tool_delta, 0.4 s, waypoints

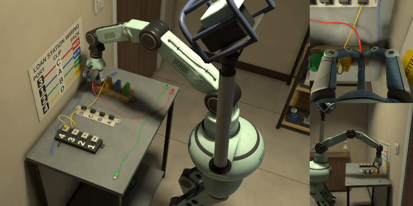R -224 1349 1493, -4 99 -14, -62 8 78, 10, tips 0 -13 132, 12 7 133, -11 6 131. Base. Camera 1435, 4 70 71, 100 -5 0

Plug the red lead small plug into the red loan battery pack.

R500502507500500500490t500502498i497496498m500500500 B500501500
